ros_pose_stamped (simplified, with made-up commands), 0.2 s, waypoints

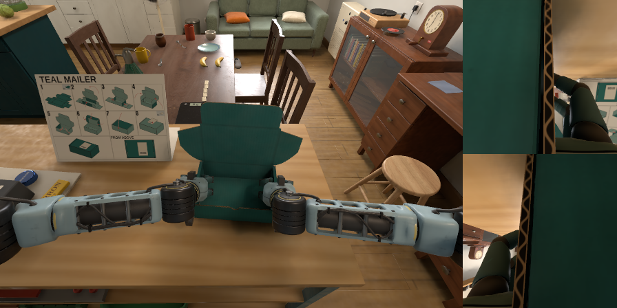R 502 -130 50, 74 -6 -67, 8 100 -1, 2, tips 19 -8 128, 19 11 129, -19 10 129, -19 -9 128. L 517 101 50, 72 -5 -70, 7 100 0, 2, tips 19 9 128, 19 -9 128, -19 -10 129, -19 9 128. Base. Head 0 47. Camera 133 0 593, 68 0 -73, 0 -100 0
right_pose: {position: {x: 0.5023, y: -0.1305, z: 0.0501}, orientation: {x: 0.033, y: 0.912, z: -0.021, w: 0.408}}
right_gripper: {position: 0.0025}
right_thumb: {thumb_x: 0.0187, thumb_y: -0.0080, thumb_z: 0.1278}
right_index: {index_x: 0.0186, index_y: 0.0107, index_z: 0.1286}
right_middle: {middle_x: -0.0186, middle_y: 0.0103, middle_z: 0.1290}
right_ring: {ring_x: -0.0186, ring_y: -0.0086, ring_z: 0.1283}
left_pose: {position: {x: 0.5165, y: 0.1006, z: 0.0500}, orientation: {x: 0.032, y: 0.920, z: -0.013, w: 0.390}}
left_gripper: {position: 0.0024}
left_thumb: {thumb_x: 0.0185, thumb_y: 0.0093, thumb_z: 0.1276}
left_index: {index_x: 0.0186, index_y: -0.0093, index_z: 0.1277}
left_middle: {middle_x: -0.0186, middle_y: -0.0097, middle_z: 0.1287}
left_ring: {ring_x: -0.0186, ring_y: 0.0091, ring_z: 0.1281}
base: {forward: 0.0000, left: 0.0000, turn_left: 0.000}
head: {pan: 0.002, tilt: 0.819}

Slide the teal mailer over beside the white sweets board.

right_pose: {position: {x: 0.5110, y: -0.1254, z: 0.0503}, orientation: {x: 0.002, y: 0.913, z: -0.008, w: 0.408}}
right_gripper: {position: 0.0000}
right_thumb: {thumb_x: 0.0187, thumb_y: 0.0150, thumb_z: 0.1122}
right_index: {index_x: 0.0186, index_y: -0.0259, index_z: 0.0999}
right_middle: {middle_x: -0.0186, middle_y: -0.0271, middle_z: 0.0993}
right_ring: {ring_x: -0.0186, ring_y: 0.0284, ring_z: 0.0983}
left_pose: {position: {x: 0.5101, y: 0.1064, z: 0.0495}, orientation: {x: 0.001, y: 0.919, z: -0.001, w: 0.393}}
left_gripper: {position: 0.0000}
left_thumb: {thumb_x: 0.0185, thumb_y: -0.0148, thumb_z: 0.1126}
left_index: {index_x: 0.0186, index_y: 0.0260, index_z: 0.1011}
left_middle: {middle_x: -0.0186, middle_y: 0.0286, middle_z: 0.0979}
left_ring: {ring_x: -0.0186, ring_y: -0.0269, ring_z: 0.0996}
base: {forward: 0.0000, left: 0.0001, turn_left: 0.001}
